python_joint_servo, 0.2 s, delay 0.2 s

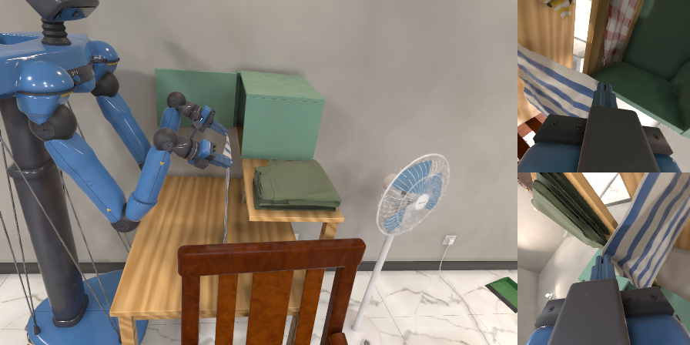R joints -2 21 140 17 -99 123, 567 -136 430, 83 31 -46, -55 46 -69, 2. L joints -13 23 141 -10 -104 99, 563 139 434, 87 -4 -50, 50 8 86, 2. Torso joints 657. Base. Camera 528 -1119 932, 14 87 -47, 99 -10 10
right.servo_j([-0.032, 0.360, 2.448, 0.295, -1.727, 2.144])
right.gripper.move(0.002)
left.servo_j([-0.232, 0.398, 2.465, -0.171, -1.818, 1.725])
left.gripper.move(0.002)
torso.move(0.657)
base.move(0.000, 0.000, 0.000)

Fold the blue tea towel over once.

right.servo_j([-0.013, 0.254, 2.468, 0.347, -1.719, 2.115])
right.gripper.move(0.000)
left.servo_j([-0.261, 0.323, 2.492, -0.230, -1.866, 1.667])
left.gripper.move(0.000)
